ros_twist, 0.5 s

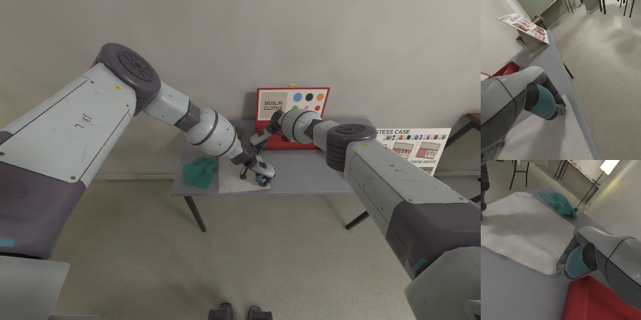R 826 -101 21, 0 0 -100, -9 100 0, 0, tips 19 52 153, 25 64 155, 9 55 79. L 599 -121 21, 1 -2 -100, -9 100 -2, 0, tips 20 -50 154, 25 -63 155, 9 -56 79. Base. Head 0 48. Camera 126 1 733, 67 0 -74, 0 -100 0

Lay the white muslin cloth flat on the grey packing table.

right_twist: {linear: {x: 0.000, y: -0.001, z: 0.000}, angular: {x: -0.07, y: -0.02, z: 0.00}}
right_gripper: {position: 0.024}
right_thumb: {thumb_x: -0.005, thumb_y: -0.089, thumb_z: 0.019}
right_index: {index_x: -0.014, index_y: 0.101, index_z: 0.014}
right_middle: {middle_x: -0.002, middle_y: -0.001, middle_z: 0.029}
left_twist: {linear: {x: 0.000, y: 0.000, z: -0.001}, angular: {x: 0.06, y: 0.00, z: 0.01}}
left_gripper: {position: 0.022}
left_thumb: {thumb_x: -0.006, thumb_y: 0.087, thumb_z: 0.017}
left_index: {index_x: -0.016, index_y: -0.105, index_z: 0.017}
left_middle: {middle_x: 0.000, middle_y: 0.000, middle_z: 0.020}
cmd_vel: {linear: {x: 0.000, y: 0.000}, angular: {z: 0.000}}
head: {pan: 0.00, tilt: 0.00}
